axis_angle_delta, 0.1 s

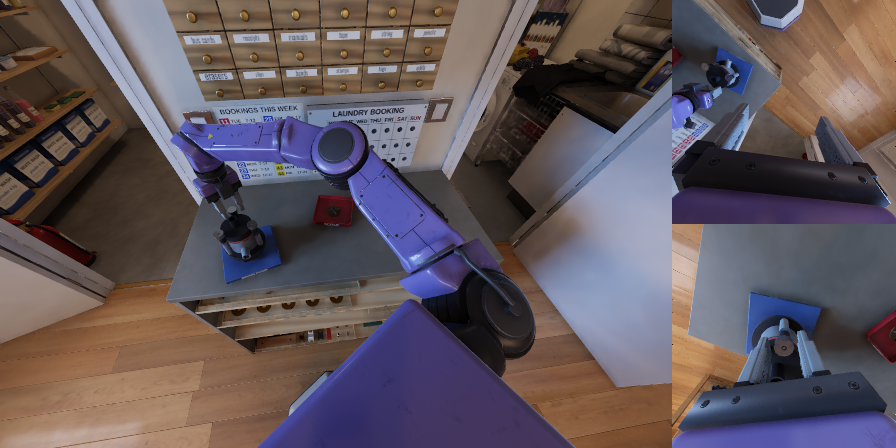R 639 -104 160, 0 0 -100, 9 -100 0, 38. L 540 171 484, 0 0 -100, 0 100 0, 94. Base. Head -40 50. Camera 109 -49 630, 49 -41 -77, -64 -77 0

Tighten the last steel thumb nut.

right position: 0.0 0.0 0.0; rotation: 0.00 0.00 1.00 37.0
left position: 0.0 0.0 0.0
base: 0.0 0.0 0.0
head: 0.1 0.0
